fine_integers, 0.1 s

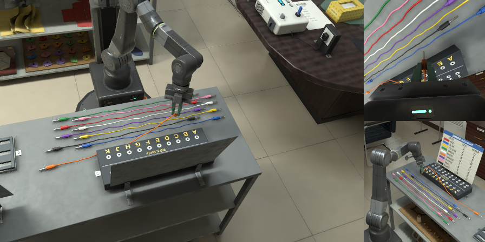R 565 145 118, 22 -11 -97, 48 88 1, 13. Base. Camera 1375 -250 1232, -54 29 -79, 33 94 12
56488,14479,11796,7197,28075,-735,1331,0,0,0

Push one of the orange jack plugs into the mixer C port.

56600,13736,12519,5330,27223,-955,35,-10,3,-1
